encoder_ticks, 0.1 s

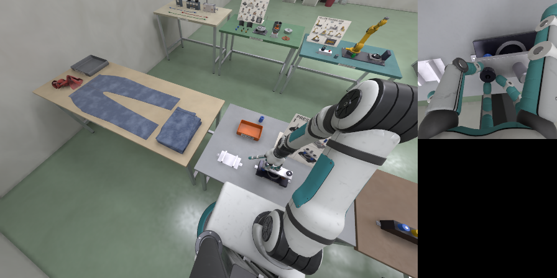R joints -2 34 129 1 16 154, 443 13 967, 0 0 -100, -89 -45 0, 35, tips 0 -25 147, 112 -36 130, 15 21 147, -15 21 146, -112 -36 130. Torso joints 860. Base. Camera 4 216 1790, 46 22 -86, 42 -91 0
2029,2439,3521,2056,2230,3802,35,0,-25,147,112,-36,130,15,21,147,-15,21,146,-112,-36,130,860,0,0,2048

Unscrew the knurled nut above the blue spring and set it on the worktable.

2028,2442,3521,2053,2227,3953,26,0,-20,147,112,-37,130,13,17,147,-12,17,146,-113,-36,129,860,0,0,2048
